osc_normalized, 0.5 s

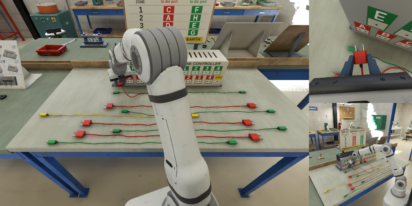R 698 112 88, 42 7 -91, 14 -99 -1, 33. Base. Camera 3 125 550, 70 -22 -68, -30 -95 0

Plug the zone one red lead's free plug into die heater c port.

[-0.114, -0.490, 0.015, -0.003, -0.002, -0.537, 0.99, 0.000, 0.000, 0.000]
